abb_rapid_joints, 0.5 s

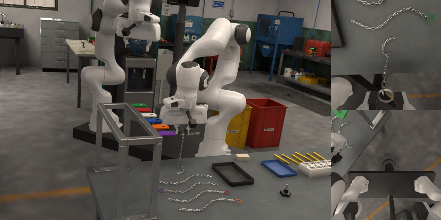R joints 45 2 7 78 0 99 51, 405 67 472, 0 0 -100, 0 -100 0, 80. L joints -7 -25 11 154 6 51 45, 442 334 162, 0 0 -100, 72 -70 0, 23. Camera 1718 864 667, -86 -42 -29, -46 88 9
T_ROB_R: MoveAbsJ [44.8,2.3,6.5,78.4,-0.2,99.3,51.2], vmax, fine, tool0;
T_ROB_R: g_MoveTo 80.0;
T_ROB_L: MoveAbsJ [-6.9,-25.2,10.9,153.5,5.8,51.2,45.3], vmax, fine, tool0;
T_ROB_L: g_MoveTo 23.5;

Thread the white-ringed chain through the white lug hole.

T_ROB_R: MoveAbsJ [44.8,2.3,6.5,78.4,-0.3,99.3,51.2], vmax, fine, tool0;
T_ROB_L: MoveAbsJ [-7.0,-31.8,9.3,141.3,5.2,70.3,45.2], vmax, fine, tool0;
T_ROB_L: g_MoveTo 0.0;
